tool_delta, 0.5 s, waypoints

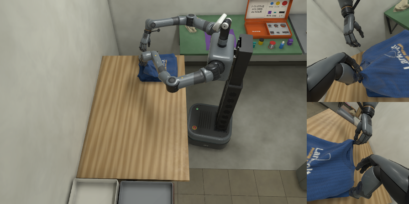R -133 1579 1718, -1 100 0, -49 0 -87, 57, tips 17 10 124, 27 83 125, 6 84 125, -16 84 121. L -145 1576 1517, 0 100 0, 36 0 -93, 0, tips 18 -46 123, 25 -62 122, 6 -55 127, -13 -54 121. Base. Camera 1758, -4 81 58, 100 5 0

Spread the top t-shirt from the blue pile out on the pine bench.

R500500500500500500501t500499500i500501500m500500499r500500500 L529536454499500498500t502474487i500507498m500514493r500500500 B500500500
